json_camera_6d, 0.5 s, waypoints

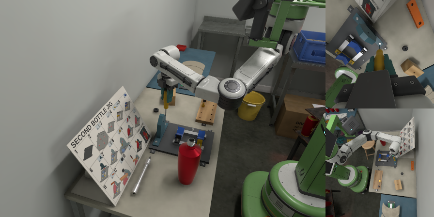R 19 -51 1149, -4 82 57, -68 -44 59, 27. Base. Camera 797, 4 -82 -57
{"arm": {"position": [0.019, -0.051, 1.149], "rotation": [-0.735, 0.360, -0.574, -0.676, -0.441, 0.590], "gripper": 0.027}, "base": [0.000, 0.000, 0.000]}

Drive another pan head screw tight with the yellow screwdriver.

{"arm": {"position": [0.027, -0.049, 1.136], "rotation": [0.102, 0.570, -0.815, -0.994, 0.018, -0.111], "gripper": 0.000}, "base": [0.000, 0.000, 0.000]}
